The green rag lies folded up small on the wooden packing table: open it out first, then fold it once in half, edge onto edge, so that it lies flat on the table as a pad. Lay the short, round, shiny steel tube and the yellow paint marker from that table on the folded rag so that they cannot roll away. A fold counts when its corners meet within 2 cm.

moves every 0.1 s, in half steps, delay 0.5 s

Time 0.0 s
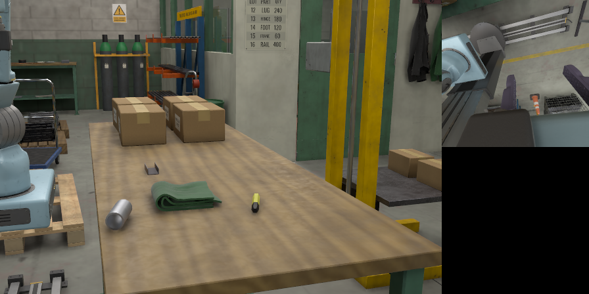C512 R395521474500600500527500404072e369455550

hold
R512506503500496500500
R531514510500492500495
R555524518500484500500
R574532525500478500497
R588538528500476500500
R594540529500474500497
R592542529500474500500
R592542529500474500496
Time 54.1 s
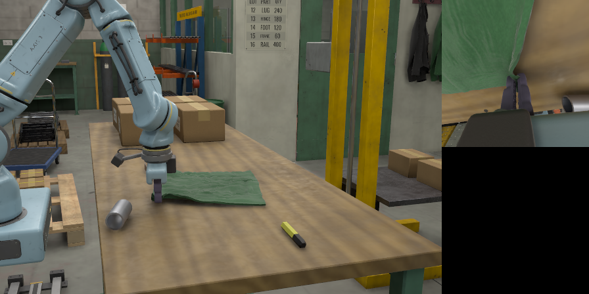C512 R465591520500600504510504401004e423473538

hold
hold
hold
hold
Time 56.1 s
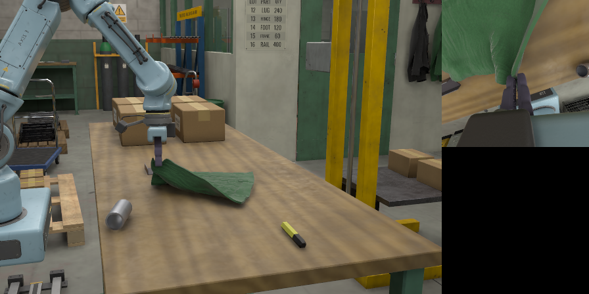C512 R463576546501599485509485402004e403470558

hold
hold
hold
R499512520
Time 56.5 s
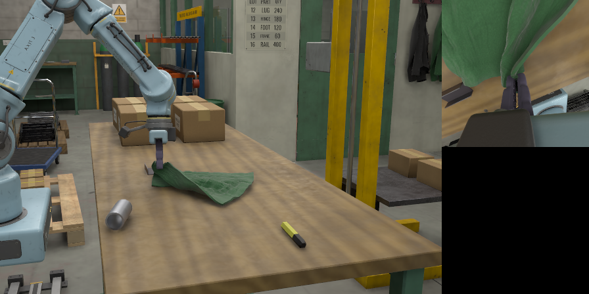C512 R462581553502598480509480402004e402474565

R497524542
R498534550
R499536542500500500510
R498524532500500500508
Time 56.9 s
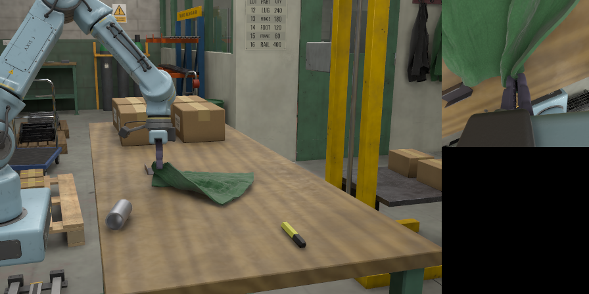C512 R462580553502598480509480402004e402474565

R498508524500500498509
R497498518
R499496520500500500505
R498486532
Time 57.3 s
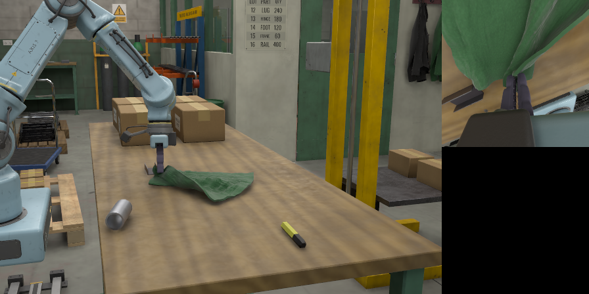C512 R461586561502598480510480402004e402478570

R497470544500500500507
R503444538502504500500
R517428513504510502506
R538440471506518502500e512482471
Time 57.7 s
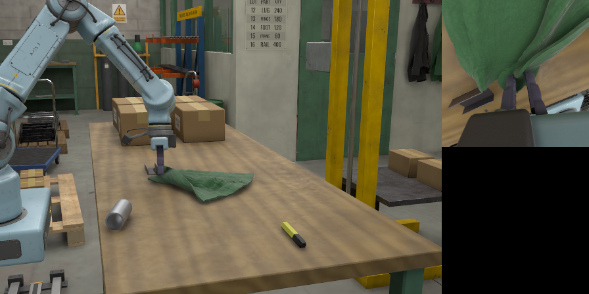C512 R461587567502598480509480403019e401480573

R557468434510526499505e540492469
R566488417512530499500
R568494413512532499506
R566500415510532499500
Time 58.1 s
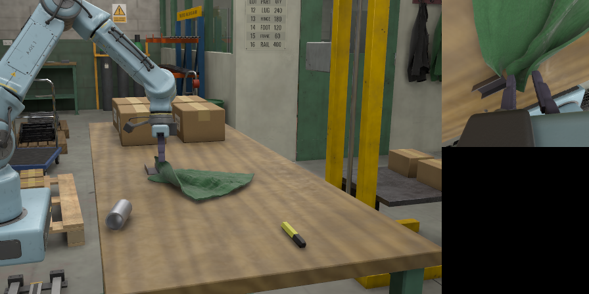C512 R461579574502598481508481402028e398479574

R566502415510532497505
R566506415512530495500
R566510415512530495505
R566518417510530495500e568530465
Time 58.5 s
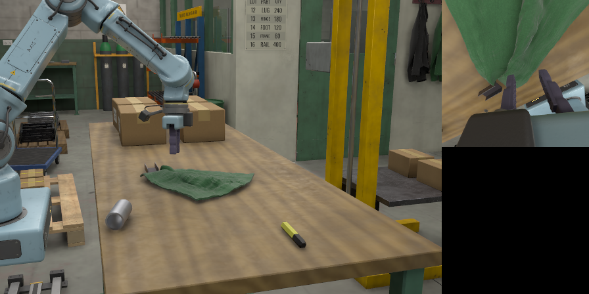C512 R476572558498599489485489402042e408476564

R562524421508530495500
R550524436508524495500
R533518456506516496500
R517510479502508498500
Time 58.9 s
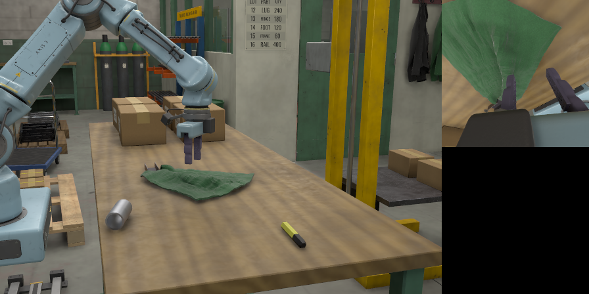C512 R490573539499600498462498407053e422480555

R506504494500502500503
R500500500500500500500
hold
hold
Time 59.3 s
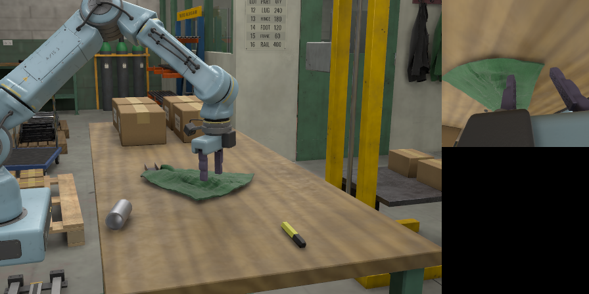C512 R500577526501600503448503415052e432485550

hold
hold
hold
R487490513500504500500
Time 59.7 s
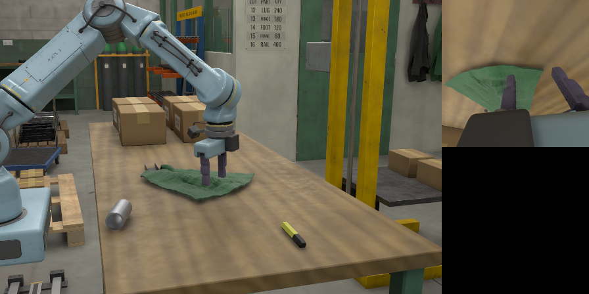C512 R502578525502600504446504416055e435486548

R472480526500508500500
R453474546500514498500
R440474560502520498497
R431480569502522500500e427472543
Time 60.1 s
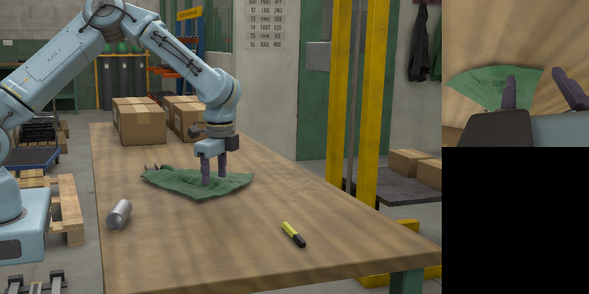C512 R502578525502600504446504416055e435486548

R427490571502524500500
R427498573500524500500
R427500571502524500500
R429508571502524500500
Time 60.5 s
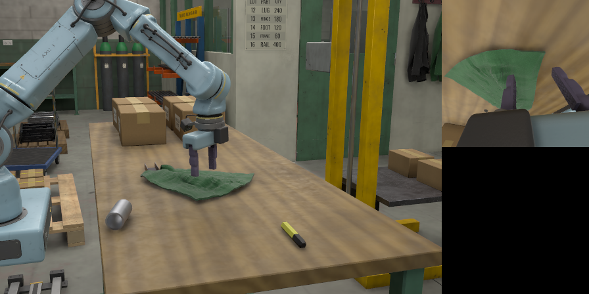C512 R492573534503600504438505422053e424480554

R429512569500522498500
R429520571500522498500
R435524565502522500500e441510542
R449522550502516500500
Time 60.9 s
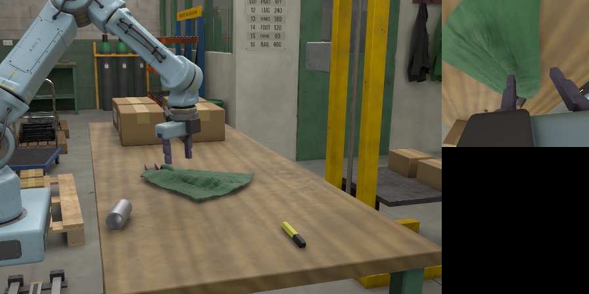C512 R478572548504600504426506433052e412476561

R463516537500510500500
R481510517500506500500
R494504506
hold
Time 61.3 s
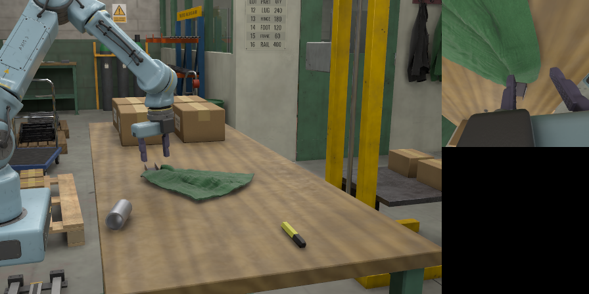C512 R461576564506600504414507449052e393476571

hold
R498520504500506500500
R497538510500510500500
R495550510500510500500
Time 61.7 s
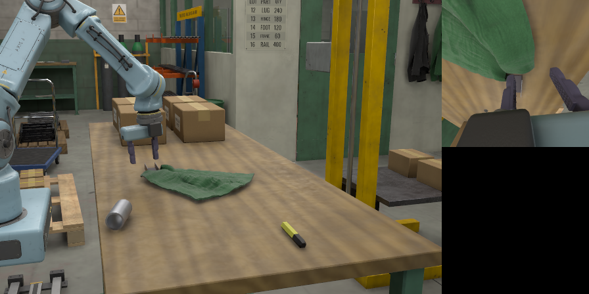C512 R456578570507600504412508453052e389477574

R496550506500506500500
R498538502500504500500
R500522502
R498512500
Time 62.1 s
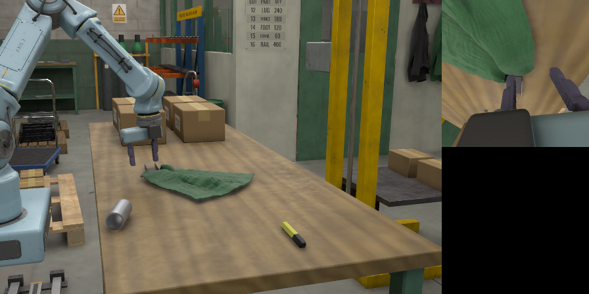C512 R456581570507600503411508456052e389478575

R500514500500498502486
R498514502
R498514502500500502476
hold
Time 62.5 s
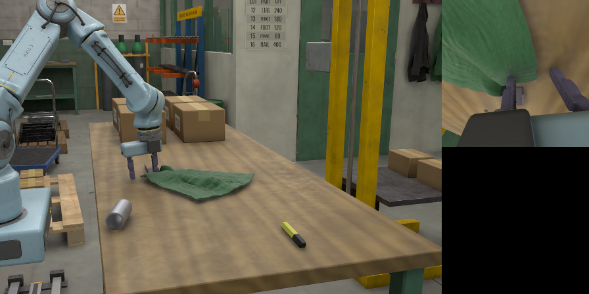C512 R455590571507600503409508460052e393483580

hold
hold
R498514502500500502487
hold
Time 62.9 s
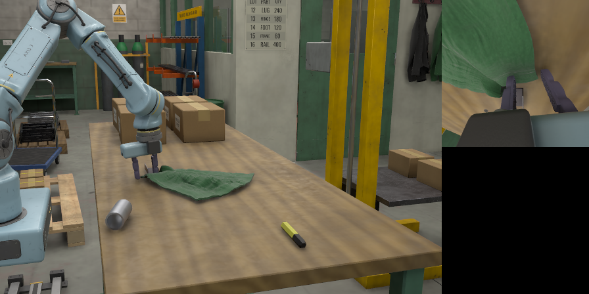C512 R455590571508600503409508460033e393483580

hold
hold
R498514502498498502487
hold
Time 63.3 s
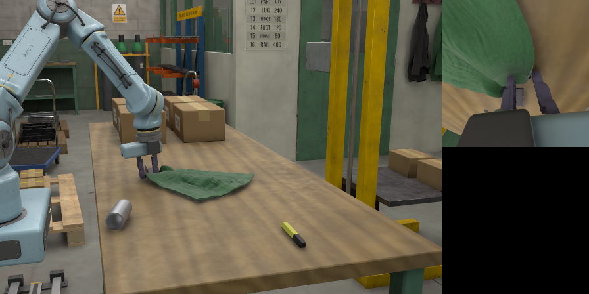C512 R455590571508600504409509460019e393483580

hold
hold
hold
hold
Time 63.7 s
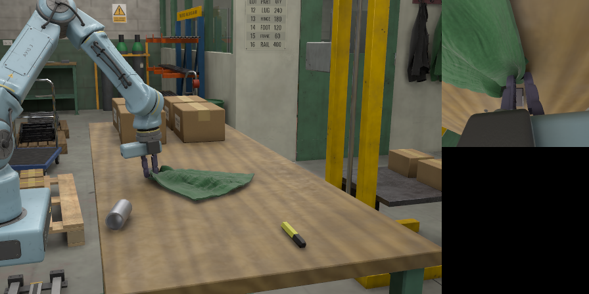C512 R455590571508600503409509460008e393483581

hold
R502490494500490502500
R503468486500476502500
R506446470500462502500
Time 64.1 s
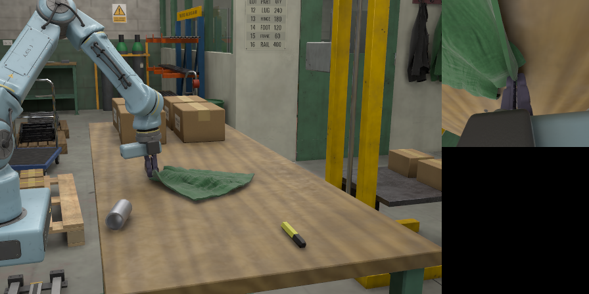C512 R455590571508600503409509460003e393484581

R509432457500452502500
R512432443500444502500e504444423
R513444435500444500500
R515454429500444500500
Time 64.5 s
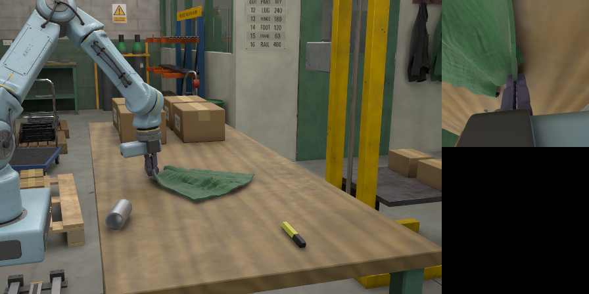C512 R455587570507600504413508452003e393481577

R517462425500446500500
R518470420500450500500
R518478416498454500500
R520486414498460500500
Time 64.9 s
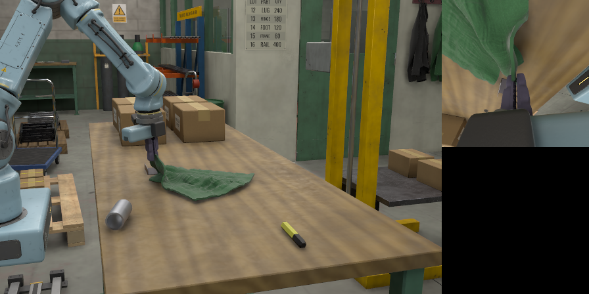C512 R458574558505600506437508422003e394469561

R520490414500464500500
R520492412500466500500
R518494416500468500500e528502468
R515496431500474500500
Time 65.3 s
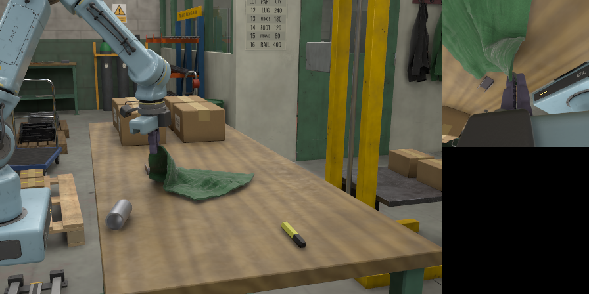C512 R462567541502600507470508405003e398463546

R512496447500480500500
R508498469498488500500
R503500492
R500500500500498500500
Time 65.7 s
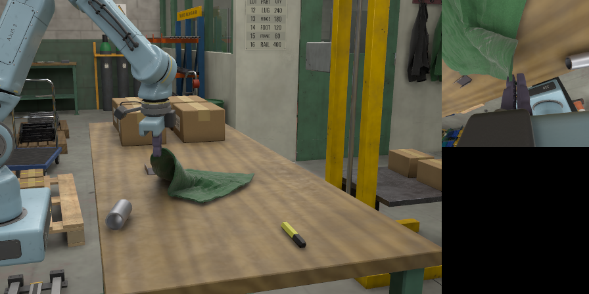C512 R465565525500600508493508401003e403462538

hold
hold
hold
hold
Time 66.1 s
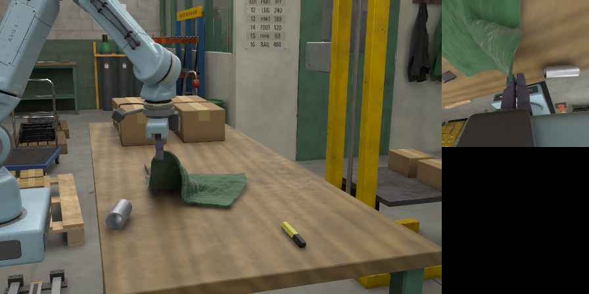C512 R468564515499600507505507400003e407463533

hold
R503504486496496498500
R504508472492490499500
R504508466490488501500
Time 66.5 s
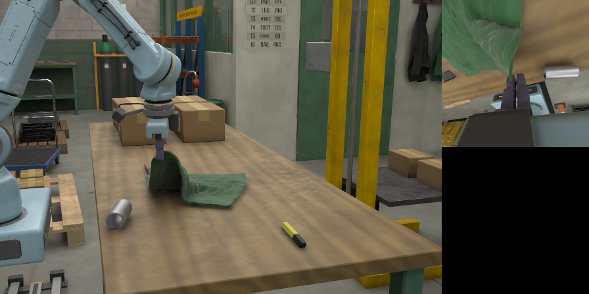C512 R468564515499600508505508400003e407463533

R504508472490490499500
R496506498486494497500
R488506529482498497500
R480506556474500496500e465498549
